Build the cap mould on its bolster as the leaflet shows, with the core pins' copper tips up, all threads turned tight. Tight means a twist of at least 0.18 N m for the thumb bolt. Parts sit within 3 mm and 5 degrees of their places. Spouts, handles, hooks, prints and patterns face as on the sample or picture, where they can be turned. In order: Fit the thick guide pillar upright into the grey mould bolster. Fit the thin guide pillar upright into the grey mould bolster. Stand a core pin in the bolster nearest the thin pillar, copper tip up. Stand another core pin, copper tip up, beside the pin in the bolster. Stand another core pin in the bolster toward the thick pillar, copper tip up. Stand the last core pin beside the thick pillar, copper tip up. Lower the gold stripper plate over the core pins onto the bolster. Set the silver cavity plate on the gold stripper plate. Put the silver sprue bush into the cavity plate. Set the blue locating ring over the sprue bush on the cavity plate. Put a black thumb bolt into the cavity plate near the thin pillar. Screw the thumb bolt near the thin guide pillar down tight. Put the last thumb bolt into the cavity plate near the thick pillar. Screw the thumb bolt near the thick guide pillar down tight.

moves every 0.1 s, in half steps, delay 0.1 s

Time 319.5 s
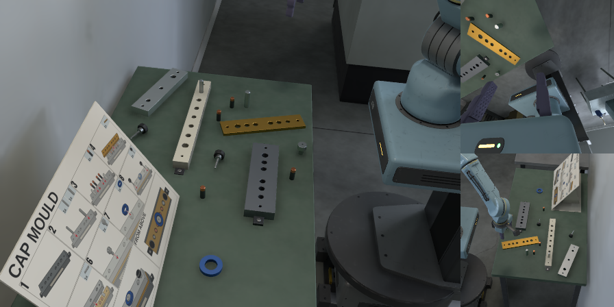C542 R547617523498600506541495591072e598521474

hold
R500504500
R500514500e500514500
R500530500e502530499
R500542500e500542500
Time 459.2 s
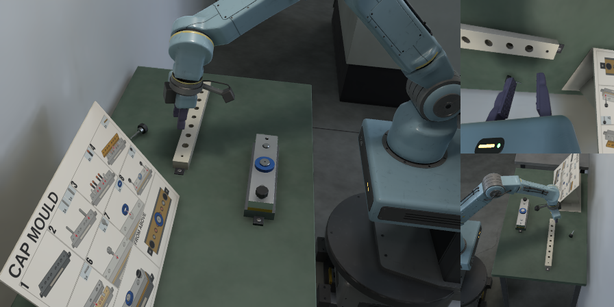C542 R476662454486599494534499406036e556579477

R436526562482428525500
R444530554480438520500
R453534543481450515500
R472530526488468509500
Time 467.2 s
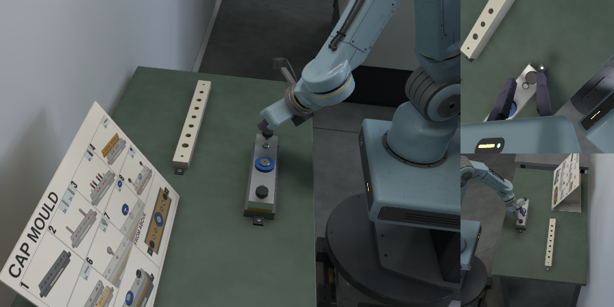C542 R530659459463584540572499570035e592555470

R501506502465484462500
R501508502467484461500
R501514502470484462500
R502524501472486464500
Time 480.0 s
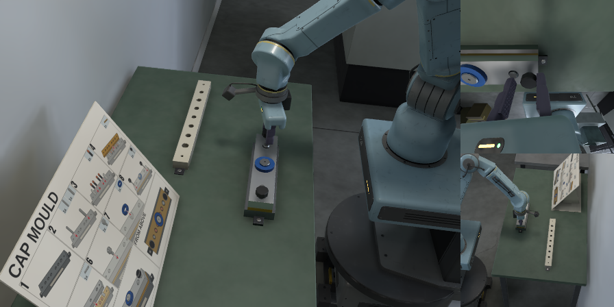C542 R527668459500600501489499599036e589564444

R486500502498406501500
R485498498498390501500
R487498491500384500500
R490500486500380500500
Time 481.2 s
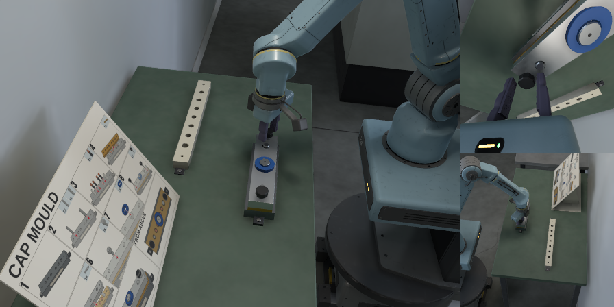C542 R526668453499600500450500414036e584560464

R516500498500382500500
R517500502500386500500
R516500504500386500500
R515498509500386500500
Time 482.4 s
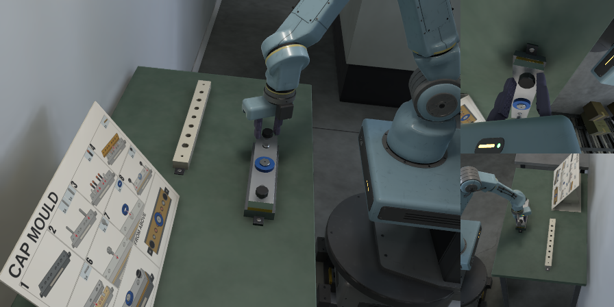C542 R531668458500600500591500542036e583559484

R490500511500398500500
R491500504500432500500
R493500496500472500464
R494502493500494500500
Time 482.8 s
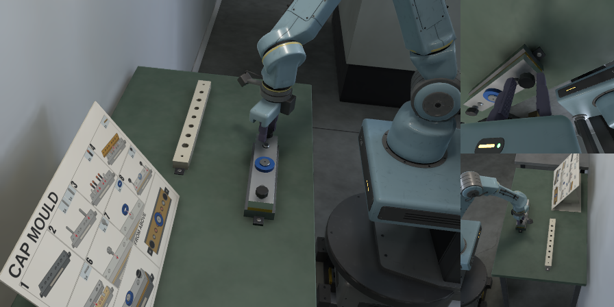C542 R530668460501600500551500586036e581560490

hold
hold
hold
hold
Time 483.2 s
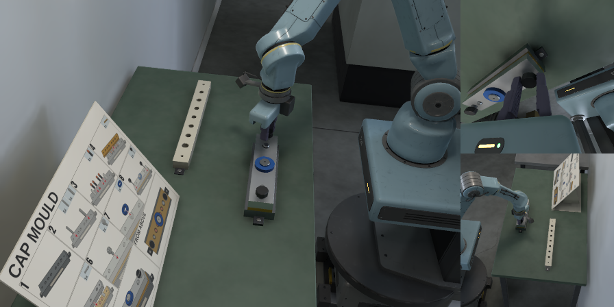C542 R529668459501600500550500587024e580561490

R500500500500502500500
R501500498500530500500
R505500495500570500500
R506500492500596500500
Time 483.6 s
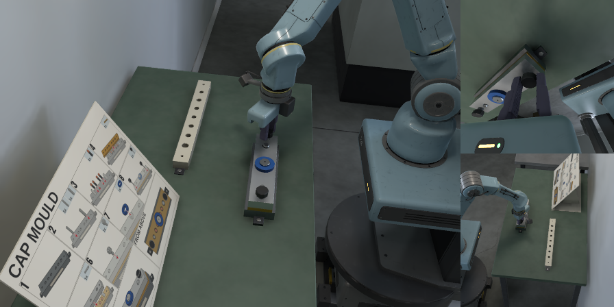C542 R530668459501600500563500577024e580561489

R506500490500608500500
R503502489500612500500
R501502487500614500500
R499502488500612500500
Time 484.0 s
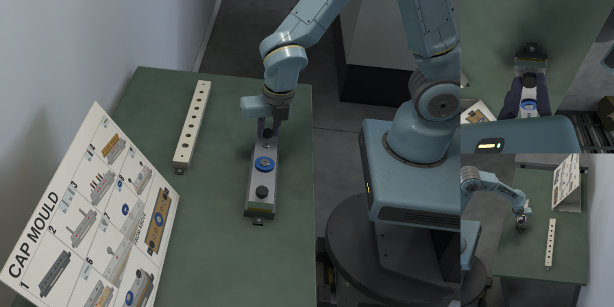C542 R531668457500600500600500507024e583559483

R495502489500612500500
R493502489500614500500
R492502492500614500500
R490502492500614500500
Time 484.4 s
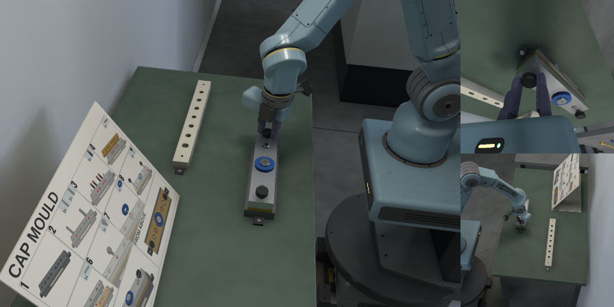C542 R530668454500600500571500430024e584559476

R488502495500614500500
R487502497500614500500
R488502501500616500500
R488502503500616500500
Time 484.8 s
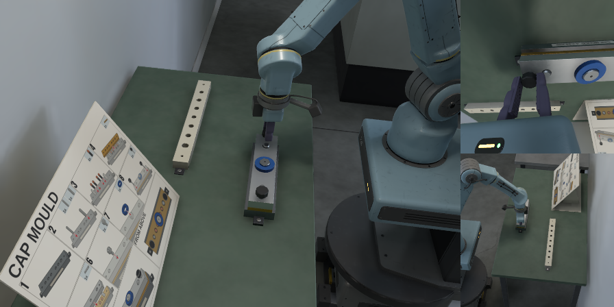C542 R528668453500600500493500400024e584559470

R489502505500618500500
R490502509500618500500
R492502510500618500500
R495502512500618500500
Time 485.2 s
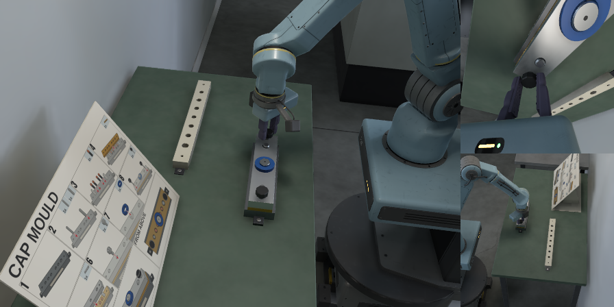C542 R525668455500600500418500442024e584560463

R497502511500618500500
R499502513500620500500
R503504512500620500500
R505504511500618500500
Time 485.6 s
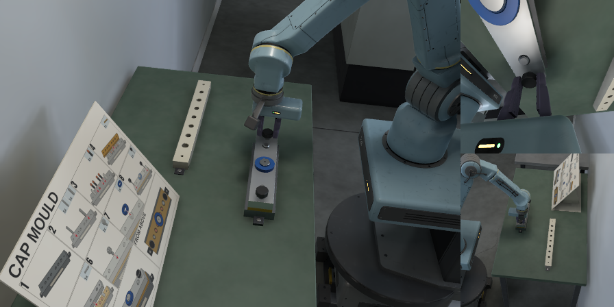C542 R525668457500600501404500528024e585561457

R509504510500618500500
R510504508500616500500
R510504506500608500500e509512456
R509504502500590500500
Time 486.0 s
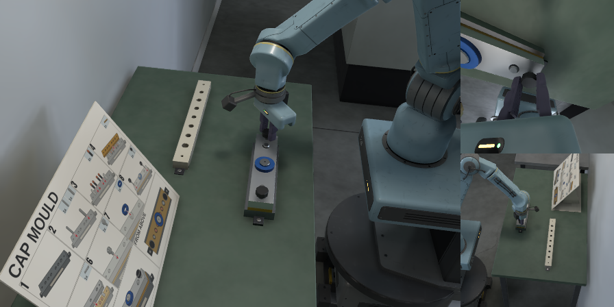C542 R526668459500600501460499592024e587562450

R504504501500550500500
hold
R500504500
hold
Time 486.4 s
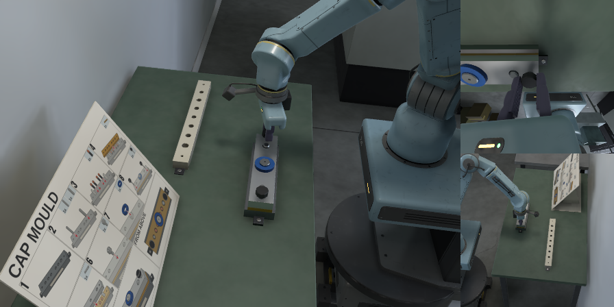C542 R527668459500600501491499600024e588564444

R500504500500498500512
hold
hold
hold
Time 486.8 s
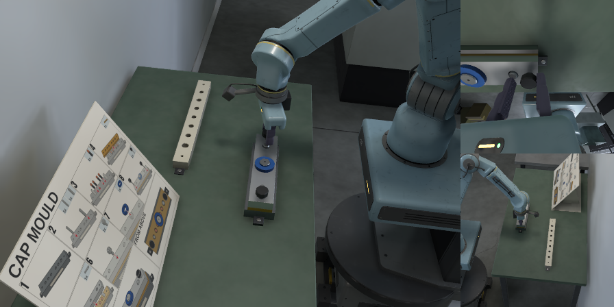C542 R527668460500600501490499600036e588564444

R498500501498488501500
R492500502498450501500
R486500504500414500500
R485500498500392500500
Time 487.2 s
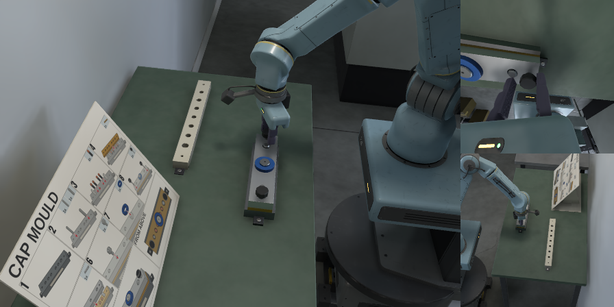C542 R526668460500600500466500594036e588563447

R487500491500386500500
R491500488500382500500
R492500486500382500500
R495500483500382500500
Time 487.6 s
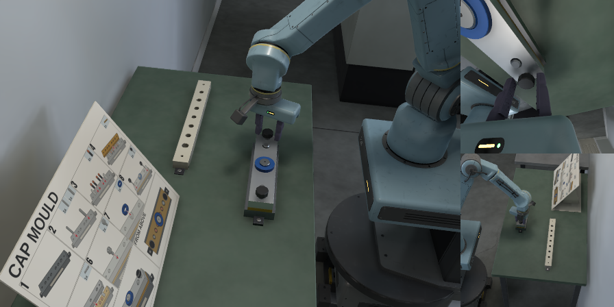C542 R524668458500600500406500535036e585562454

R499500482500380500500
R504498484500382500500
R509498485500382500500
R511500487500382500500
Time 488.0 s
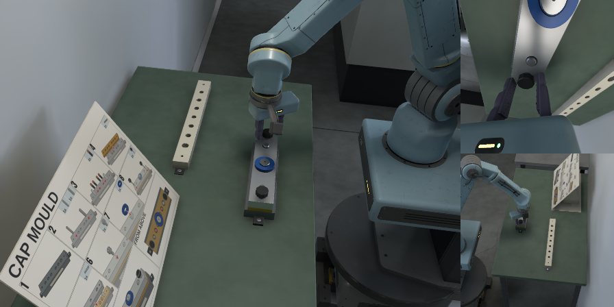C542 R524668454500600500414500449036e583561461

R514502490500382500500
R517500494500380500500
R517500495500382500500
R516500500500384500500
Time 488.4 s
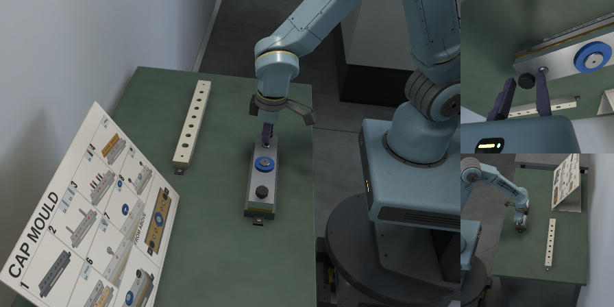C542 R527668452500600500486500401036e584560467

R516500504500386500500
R515500509500388500500
R513500509500390500500
R511500512500390500500
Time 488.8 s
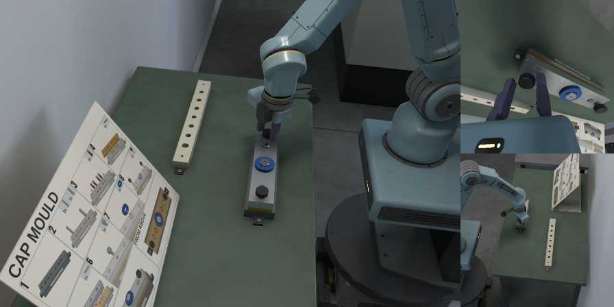C542 R530668453500600500565500424036e584559473

R508500514500390500500
R504500515500392500500
R500500516500392500500
R498500515500394500500
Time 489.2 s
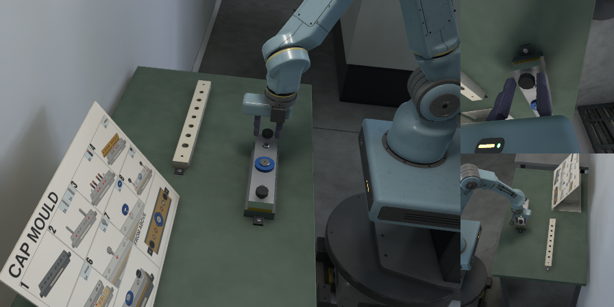C542 R532668456500600500600500497036e584558480

R496500516500392500500
R493500514500392500500
R490500511500398500500
R489500505500420500500
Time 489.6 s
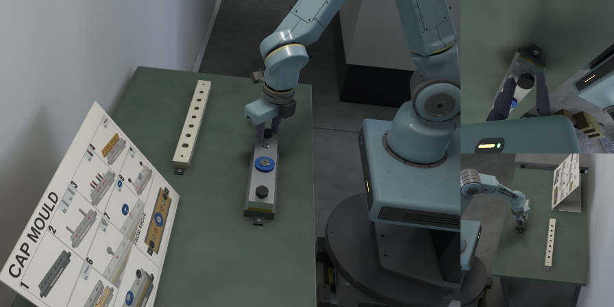C542 R531668459500600500572500570036e582559487

R491500498500460500500
R494500493499488498464
hold
hold
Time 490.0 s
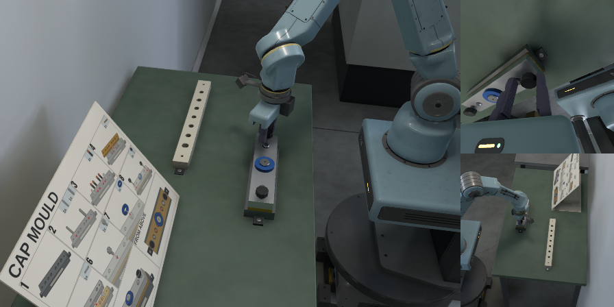C542 R529668459501600500550499587029e580561490

hold
hold
hold
R501500498499520502500
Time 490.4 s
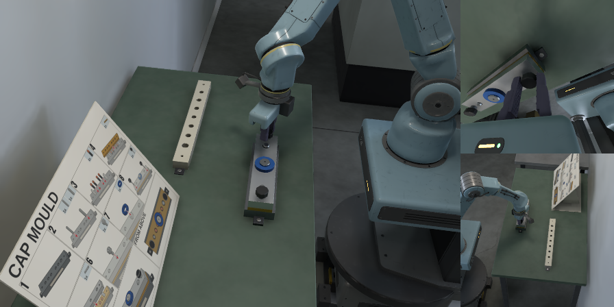C542 R529668459501600500550499587024e580561490

R505500497501558502500
R506500492500590500500
R506500490500606500500
R503500489501610502500
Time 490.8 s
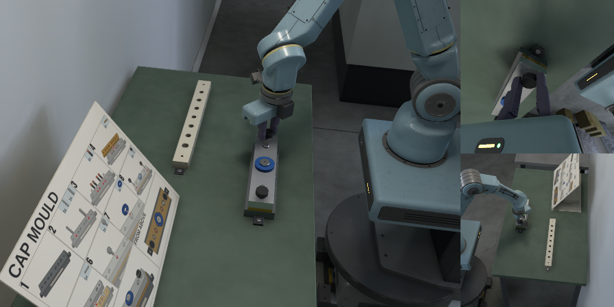C542 R530668458501600500585499553024e581560487

R501500489501612502500
R499500488500614500500
R497500488500614500500
R493500489500614500500
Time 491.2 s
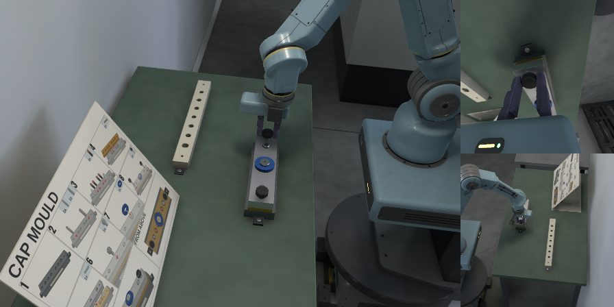C542 R531668456501600500596499471024e583559480

R492502492500612500500
R490502492500612500500
R488502495500612500500
R487502497500612500500
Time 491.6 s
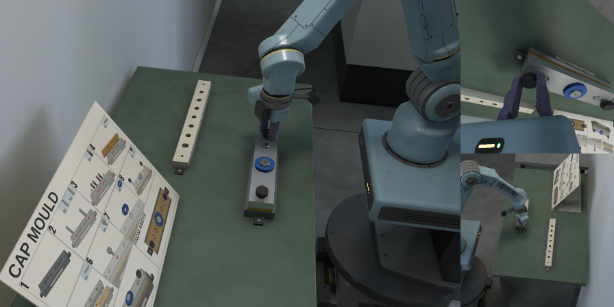C542 R529668454500600499542500409024e584559473

R487502499500616500500
R486502504500618500500
R487502505500618500500
R490502509500618500500
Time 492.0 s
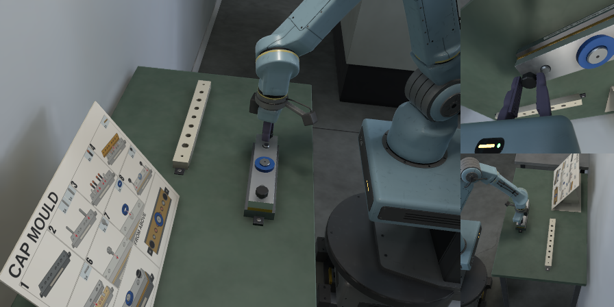C542 R527668454499600500457500410024e584559467

R490502511500618500500
R493502512499618498500
R495502514499620498500
R499502513500620500500
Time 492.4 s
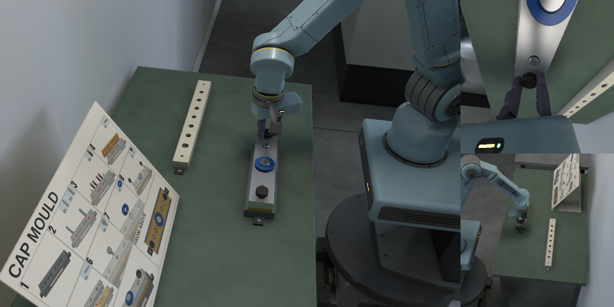C542 R525668456500600500403500476024e584560461

R502502514499618498500
R505504513499618498500
R507504511499618498500
R509504510499616498500
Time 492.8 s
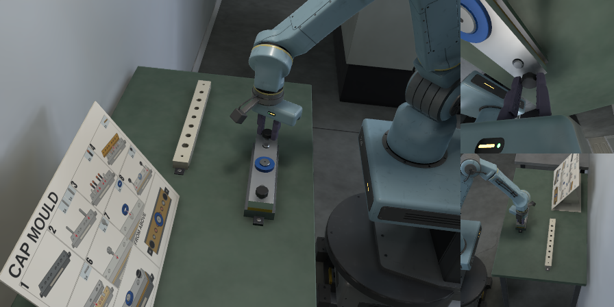C542 R525668458500600501421499561024e586562454

R510504508499610498500
R509504504499598498500
R507504502499562498500
R502504501499524498500
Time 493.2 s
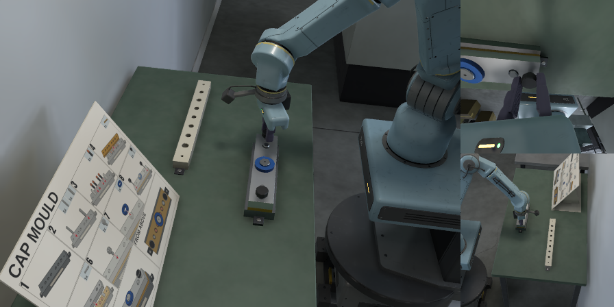C542 R527668459500600501485499599024e588563446

hold
R500504500
R500504500498498501512
hold
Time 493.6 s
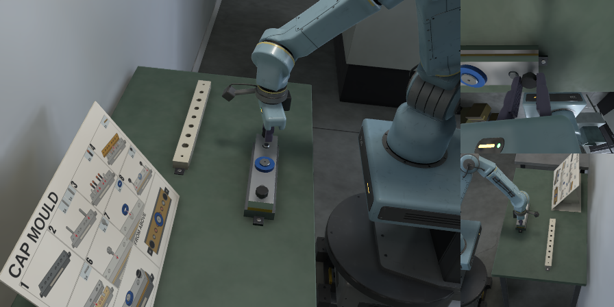C542 R527668459500600501491499600024e588564445

hold
hold
R500500500499496498500
R499500502500478500500
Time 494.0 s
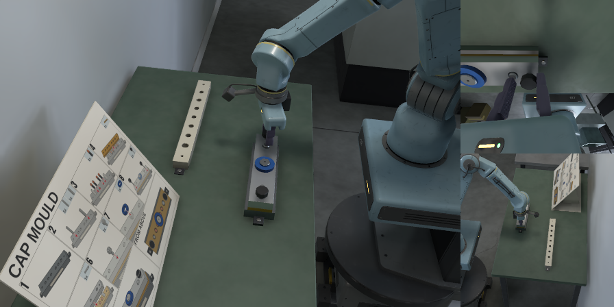C542 R527668459500600500490500599036e588564446

R493500506500454500500
R488500503500422500500
R484500496500396500500
R487500491500386500500
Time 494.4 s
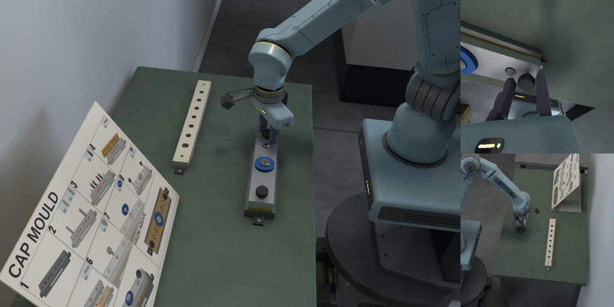C542 R525668460500600500448500586036e586563449

R490500486500382500500
R494498483500382500500
R496500485500384500500
R500500484500384500500
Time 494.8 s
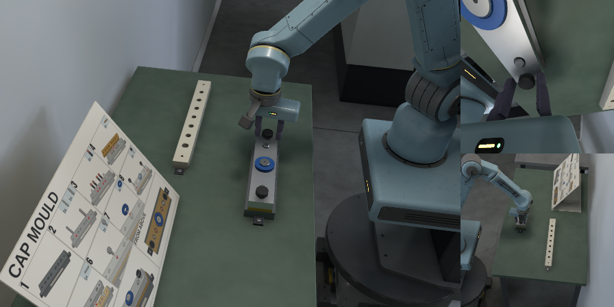C542 R524668457500600501401500515036e584562456

R504500483500384500500
R507498486498384501500
R511500487500382500500
R514500490501384502500
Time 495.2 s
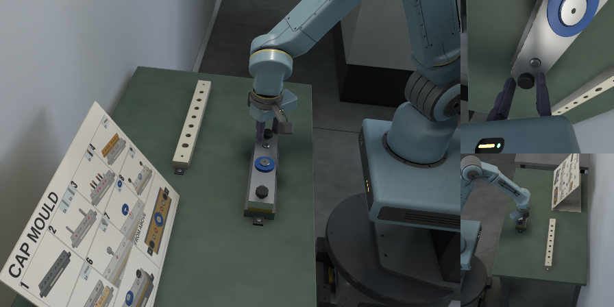C542 R524668454500600500426500433036e583561463

R514500492500384500500
R516500498500382500500
R516500500500384500500
R517500504500386500500
